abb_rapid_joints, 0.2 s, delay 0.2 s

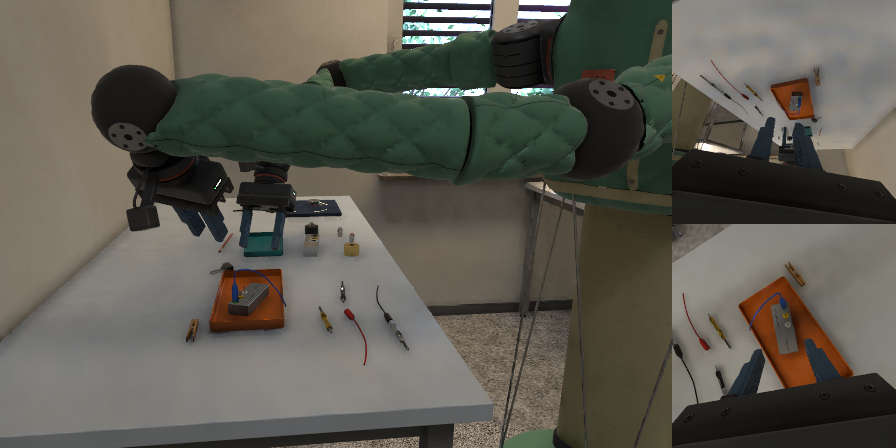R joints 67 81 -87 117 -105 43 4, 684 -453 112, 43 30 -85, 57 -82 0, 56. L joints 74 -10 -56 35 -91 105 70, 900 -244 224, -51 -36 -78, 45 -88 11, 26. Torso joints 740. Camera 1205 356 402, -65 -72 -26, -74 67 0
T_ROB_R: MoveAbsJ [66.6,80.8,-86.6,116.6,-105.3,42.7,4.1], vmax, fine, tool0;
T_ROB_R: g_MoveTo 56.3;
T_ROB_L: MoveAbsJ [74.1,-10.0,-55.7,34.6,-91.1,105.2,69.7], vmax, fine, tool0;
T_ROB_L: g_MoveTo 25.8;
Set_torso [740.4];

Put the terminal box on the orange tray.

T_ROB_R: MoveAbsJ [66.8,81.2,-86.3,116.9,-104.5,43.2,3.6], vmax, fine, tool0;
T_ROB_L: MoveAbsJ [74.1,-10.0,-55.7,34.4,-91.1,105.2,69.5], vmax, fine, tool0;
